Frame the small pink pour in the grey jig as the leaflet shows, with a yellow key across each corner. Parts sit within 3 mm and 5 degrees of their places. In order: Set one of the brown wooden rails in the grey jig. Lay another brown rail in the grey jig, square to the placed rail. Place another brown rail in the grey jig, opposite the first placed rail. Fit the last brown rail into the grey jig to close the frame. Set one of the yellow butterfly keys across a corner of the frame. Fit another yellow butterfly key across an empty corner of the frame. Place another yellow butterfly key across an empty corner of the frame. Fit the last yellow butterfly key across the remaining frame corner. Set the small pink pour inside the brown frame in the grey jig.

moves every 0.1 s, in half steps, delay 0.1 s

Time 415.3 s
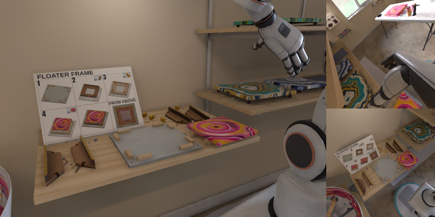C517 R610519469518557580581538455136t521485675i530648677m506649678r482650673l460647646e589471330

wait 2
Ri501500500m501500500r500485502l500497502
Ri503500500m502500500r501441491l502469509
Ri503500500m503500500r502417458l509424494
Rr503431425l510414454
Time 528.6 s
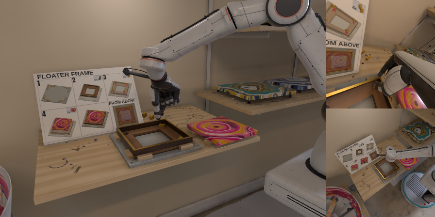C517 R498579490497600509530492595009t521545676i522587678m509562606r486557594l470555585e586482419

R468490578502450498500
R469494574502450500500
R471498572500450500500
R471502572500448500500i500501500
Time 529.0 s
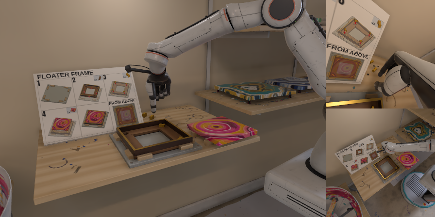C517 R490578507498600507494493600009t522545676i522588678m509562606r486557594l470555585e587484425

R469506574502448500500
R471512574502450502500
R471518572502454502500
R474524567500460502500m499500500
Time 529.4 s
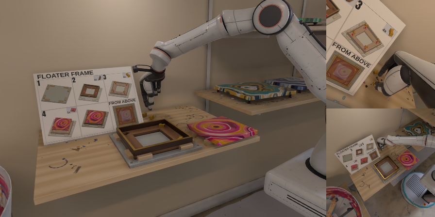C517 R483580522499600506457495590009t522545676i522588678m509562606r486557594l470555585e585489435

R480528552501470504500
R488528536501482504500
R495520519503492504500
Ri501501500
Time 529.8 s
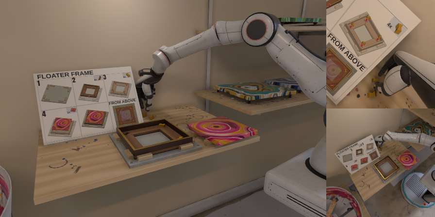C517 R479586534499600505437496578009t522545676i522588678m508562606r486557594l470555585e582497444

hold
R502496498500500502500m499500499
hold
hold
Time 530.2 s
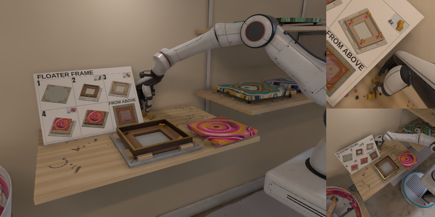C517 R478587535498600506436494577009t522545676i524588678m507562606r486557594l470555585e582497445

R502512500m499499500
R502524500i501501501
R502528500500498500500
R502522500
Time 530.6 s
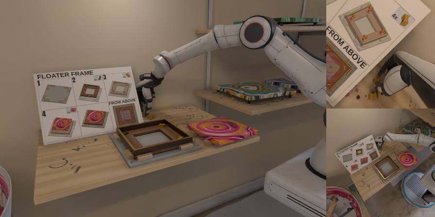C517 R478591535498600506436494577009t522545676i525588678m507562606r486557594l470555585e581498445

R504514497
hold
hold
Rt500501501i500497500
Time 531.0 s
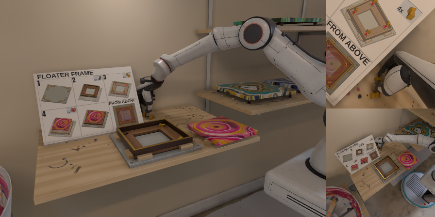C517 R478593535498600506436494576009t522545676i525588679m506562606r486557594l470555585e581499446

Rt500503501i501495500m499500500
Rt500504500i501494499
Rt500506500i501494500m499500500
Rt500505500
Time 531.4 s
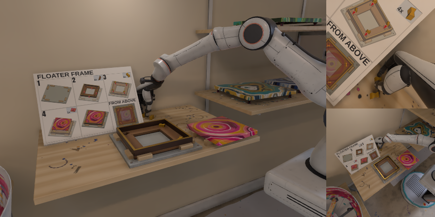C517 R478593535498600506436494576003t522548677i526583678m506562606r486557594l470555585e581499446

Rt500505500i500496500m501500500
Rt500505500i499495500
Rt500504499i499496499m501500499
Rt501509497i500490496m501500496r500500497l501501497
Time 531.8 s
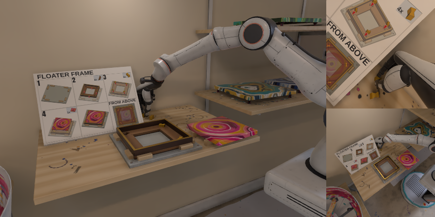C517 R478593535498600506436494576000t521552677i526580679m506562606r486557594l470555585e581499446

Rt501515494i501485493m501500495r500500496l501501496
Rt501517494i501484493m501500495r500500496
Rt501517494i501483494m501500495r500500496l501501496
Rm501500496r500500496
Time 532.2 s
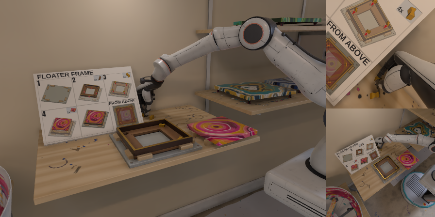C517 R478593535498600506436494576000t521553676i525578678m508562600r486557590l470556581e581499446

Rm501500496r500501496l501501497
Rt502518494i502482493m501500496r500501496l500501497
R504496499m501500496r500501496l500500497
R516488497500502500500m500500496r500501496l500501497
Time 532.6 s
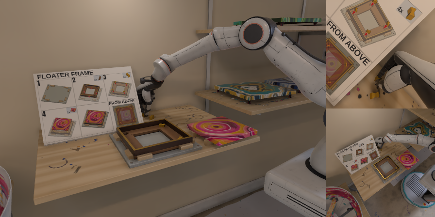C517 R478593535498600506436494576000t521553676i523578678m509562595r486558584l470558576e581499446

R531478491m500500496r499501497l500501497
R546464472498500498500
R555456451497498496500m500501497r499502498l500501498
R553448425498494498500
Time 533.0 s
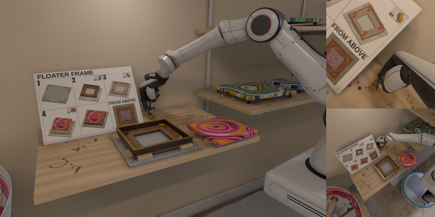C517 R485588531498600505436495577000t521553676i523578678m509562591r486559581l469559573e585493443

R543448402498490498500
R520456387498484498500
R495468381498480498500t501518494m500501500r500501499
R467482382500478500500
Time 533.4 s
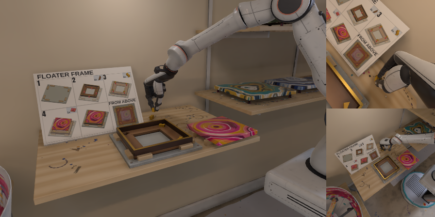C517 R492578509497600505429494571000t521553676i523578678m509563589r485560580l469560572e597479430

R446494389500476502500
R431506398498476502500
R427512411499476504500
R434516428499480504500
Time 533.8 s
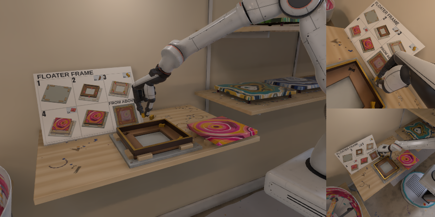C517 R479578487495600506419493558000t520553676i523578678m509564589r486561579l469560572e598477422

R446516442499484504500
R463512457499490504500
R473508468499492504500
R480506477499494504500t500518494i503481493
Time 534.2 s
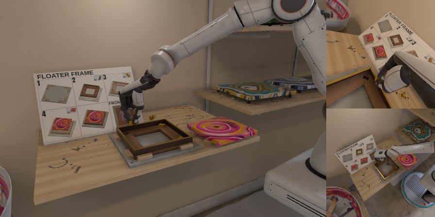C517 R468581475493600506413491549000t520553676i523578678m509564589r486561579l469560572e592479421

R487504482498496502500
R492504485500496502500
R494504487500496502500
R494506487
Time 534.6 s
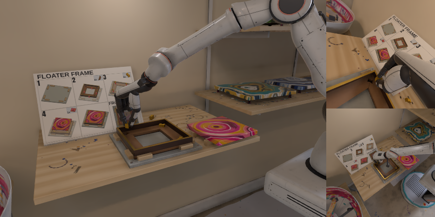C517 R465583472492599506412490546000t518553676i523577678m509564589r486561579l469560572e590480420

R496506487498498500500
R498508486
R500510488500498500500
R503510491500498500500
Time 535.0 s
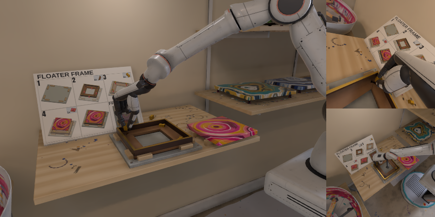C517 R464584469492600505411490545000t518554676i523577678m509564589r486561579l469560572e589481420

R503506493t503512496i503488495
Rt502507498i501492497
R502500498
R502498500500500498500i501492498
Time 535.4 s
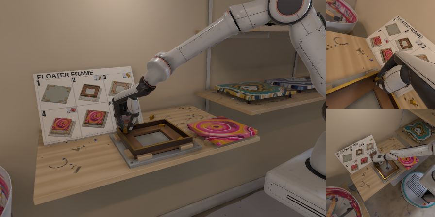C517 R464586468492600505411490544000t518553676i523578678m509564589r486561579l469560572e588481420

hold
hold
hold
R504498501490504504500
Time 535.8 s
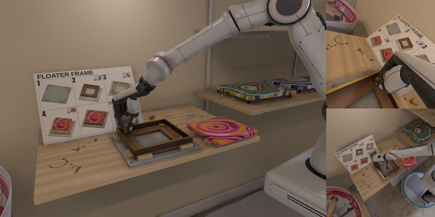C517 R464586468493600505411491544000t518553676i524578678m509564589r486561579l469560572e588481420

R504498501483510505500
R507500503481512505500t502509498i501491497
R505500503481512505500
R505502503488508504500
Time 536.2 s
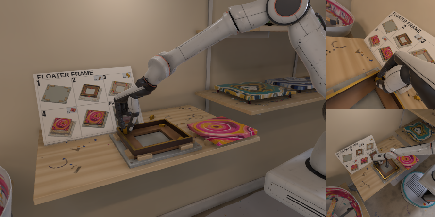C517 R464587468490599494414494551000t518553676i523578678m509564589r486561579l469560572e588482421

hold
R504500497
R502500500
R502502500
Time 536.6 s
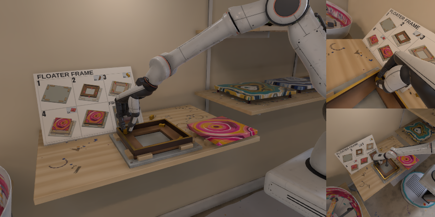C517 R464587468488599491415495553000t518553676i523578678m509564589r486561579l469560572e588482422

hold
R502500500
hold
R504500499
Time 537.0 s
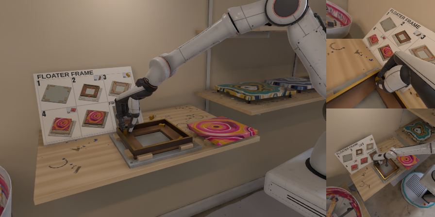C517 R464588468488599491415495553000t518553676i523578678m509564589r486561579l469560572e588482422

hold
R504500499
Rt503508498i501492497
R502502500
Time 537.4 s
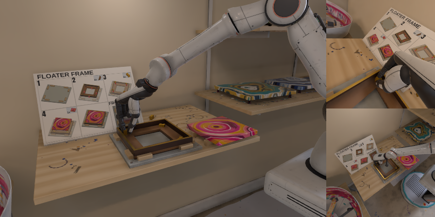C517 R464588468488599491415495553000t518553676i523578678m509564589r486561579l469560572e588482422

R502502500
hold
Rt503510497i502490497
Rt503512496i502489496
Rt503514495i502487495
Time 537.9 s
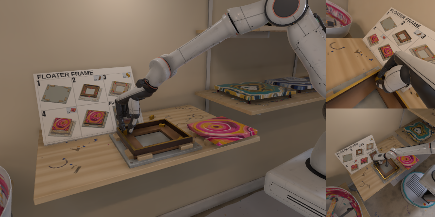C517 R464588468488599491415495553000t519553676i524578678m509564589r486561579l469560572e588482422

Rt503516495i502485494
Rt503518494i502484493
Ri503483493
hold
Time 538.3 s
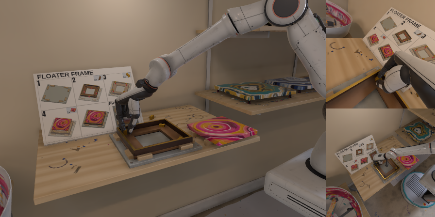C517 R464589468488599491415495553000t518553676i523577678m509564589r486561579l469560572e588482422

Rt502514496i502487495
Rt501505499i500496499
R504498499t500499500i499500500
Rt500498500i500501500
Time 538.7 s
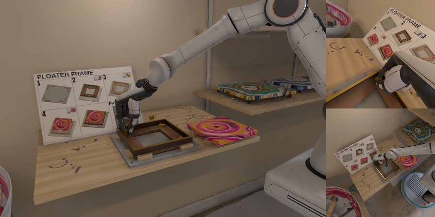C517 R464588468488599491415495553000t518553676i523578678m509564589r486561579l469560572e588482422

R504496497t500498500i500501500
R506496497t500497500i500502500
R506496497
Ri500502499
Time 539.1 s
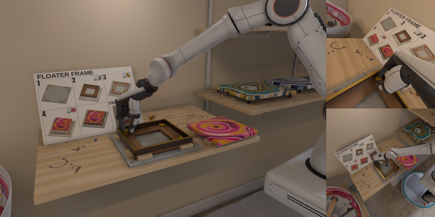C517 R465588467488599491415495553001t518550676i523580678m509564589r486561579l469560572e588482422

Rt501500500i499502500m500500503r500499502l500499502
Rt502500500i499503500m500498509r501495505l501496504
Rt502500500m500499506r500497509l500498506
Rt502500500i500502500m499499509r500499505l501499504
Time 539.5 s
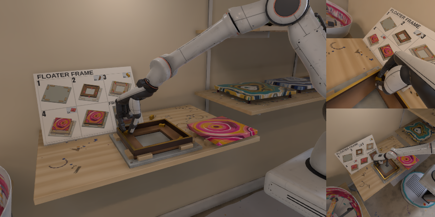C517 R465588467488599491415495553002t519549676i522582678m509563595r486557583l469557575e588482422

Rm499499507r500500503l501500502
Rm500498505r500500503l501500502
Rm500500502l500500502
R504496499r500500503l500500502
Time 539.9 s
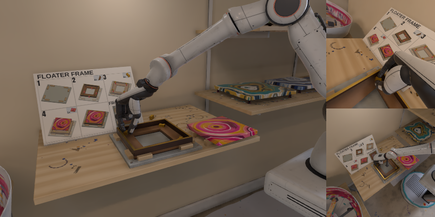C517 R465588467488599491415495553002t521549676i523584678m509561603r486557589l470557579e588482422

R504492499i499501501r500500502l500500502
R502486500l500500502
R502478500m500500501r500500502l500500502
R504470499t501497500i500502499m500500502l501500502
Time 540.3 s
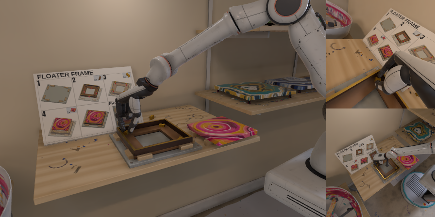C517 R465587467488599491415495553003t521549676i522585679m509562603r486557591l469557582e589481422

R504460499501500504500r500500502
R504444499503498508500i500502500l501499501
R506422499506496509500l500499501
R512400500508494511500l500499501
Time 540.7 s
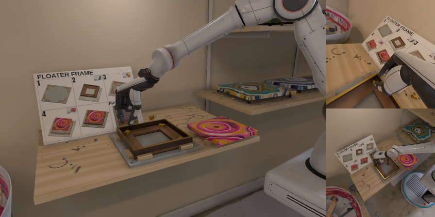C517 R465577467485599492415491552007t521546676i522586678m509562605r486557593l470556584e593479420

R518380501510494513500
R528372499510494515500
R538374498510494513500
R549376500512492512500
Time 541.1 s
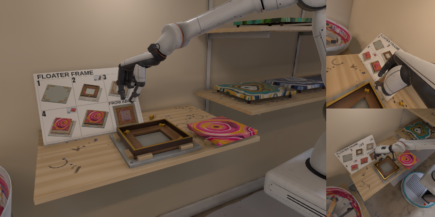C517 R469551468475597499415478548007t521546676i522587678m509562605r486557594l470555584e605472415

R561380502512492512500
R574392504512496510500
R585398511511498508500
R593410525513500506500
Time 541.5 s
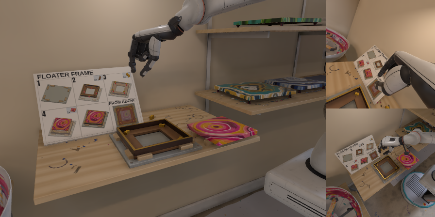C517 R482526469466594507416466542007t521546676i522587678m509562605r486557594l470555584e623467408

R591434550513504504500
R577462575510506498500
R543500600505508493500
R507538616502506488500
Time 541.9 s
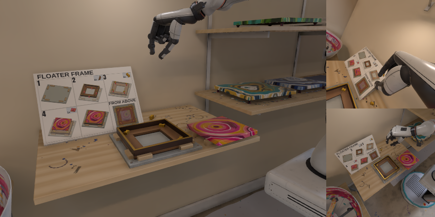C517 R499514482464592517418460541007t521546676i522587678m509562605r486557594l470555584e636467401

R480566613499502484500
R470580600499500484500
R466590589500498486500
R466600578500496488500
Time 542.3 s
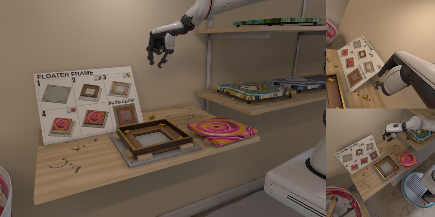C517 R495528505475595516414470542007t521546676i522587678m509562605r486557594l470555584e621468414

R469610570498494488500
R473614557496494488500
R479622548496494488500
R488622538496494488500
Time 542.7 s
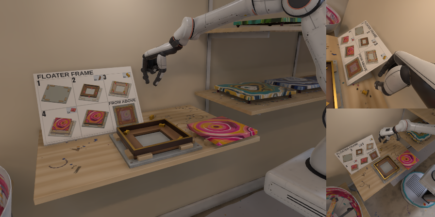C517 R489552519484598511410481538007t521546676i522587678m509562605r486557594l470555584e605476430

R495618529494494489500
R497606521494494491500
R500584512495496493500
R503560508497498496500
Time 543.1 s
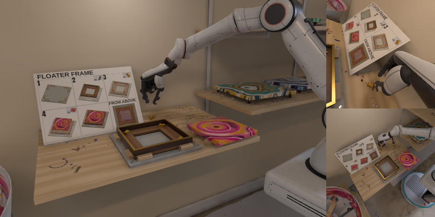C517 R488577524493600506406491534007t521546676i522587678m509562605r486557594l470555584e595486441

R503538504500498498500
R502526502498500498500
R502524502498500498500
R502520502
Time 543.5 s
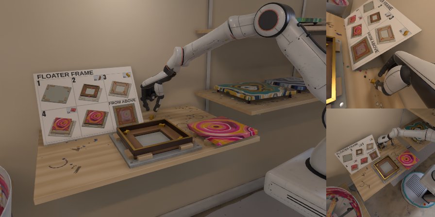C517 R488585525495600504406494534007t521546676i522587678m509562605r486557594l470555584e592490445

R502508500
R502500500500500500500
hold
hold
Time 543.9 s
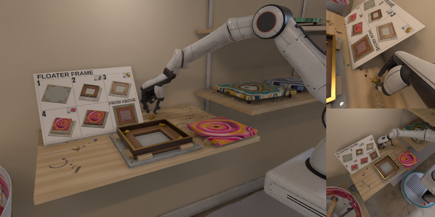C517 R488587525496600504406495533007t521546676i522587678m509562605r486557594l470555584e591491446

hold
R502510498
R502522498500498500500
R504528499
R504522501
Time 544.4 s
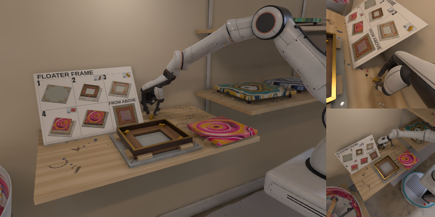C517 R488590525496600503406495533007t521546676i522587678m509562605r486557594l470555584e591492447

R502512500
hold
hold
Rt500501501i500497500
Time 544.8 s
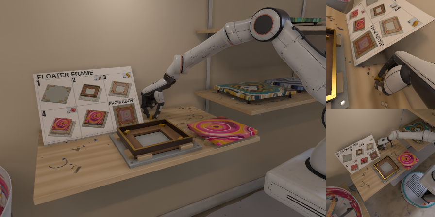C517 R488594525496600503406495533007t521546676i522587678m509562605r486557594l470555584e590493447

Rt500503501i500494500
Rt500504500
Rt500506500i501494500m500500501
Rt500506500i501494500
Ri501494500
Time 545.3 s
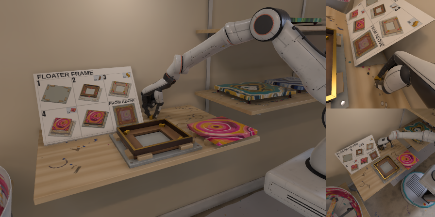C517 R488594525496600504406495533000t522550677i523581679m509562605r486557594l470555584e590493447

Rt500504498i501495498m500500499
Rt501511496i502489495m500500496r500501497l501501497
Rt502518493i503483492m500499495r500500496l501501496
Rt502519493i503482493m500500495r500500496
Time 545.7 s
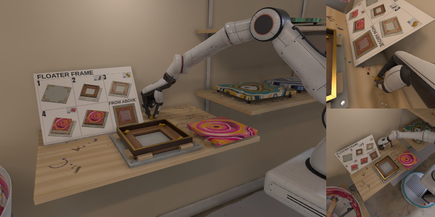C517 R488594525496600503406495533000t521552677i523578678m509562604r486557593l470556584e590493447

Rt502518494m500500495r499500496l501501496
Rm500500496r499500496
Rm500500496r500501496l500501497
Rm500500496r500501496l500500497
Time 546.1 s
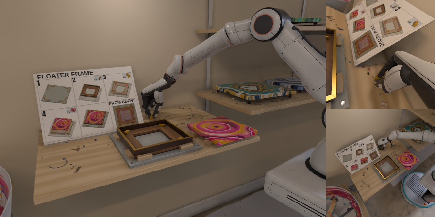C517 R488594525496600504406495533000t521553676i524578678m509562598r486557587l470557578e590493447

hold
R504496497m500500496r500501496l500501497
R509484491
R515468481500496500500m500501496r500501497l500501497
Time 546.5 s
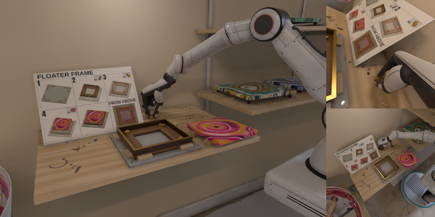C517 R488593525496600503406495533000t521553676i524578678m509562593r486558583l470558575e590492447

R524454462500484500500r499502498l500501498
R531448442500474500500
R534448420500462500500
R530454400498454498500
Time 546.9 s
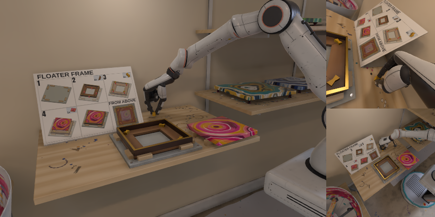C517 R492585518495600504403494523000t521553676i524577678m509563590r486560580l469559572e596486442

R521466393498450498500
R511478393496448499500
R500488399496448499500
R490494402496448499500
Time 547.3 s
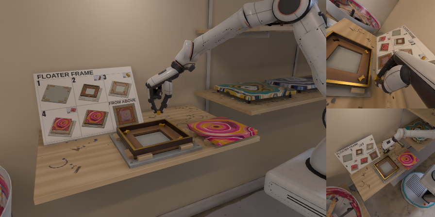C517 R497578495494600503401494487000t521553676i524577678m509563590r486560580l469559572e601479434

R484500401496446499500
R478506404496446499500
R472508405494448499500t503518494m500501499r500501499
R466510404494448499500
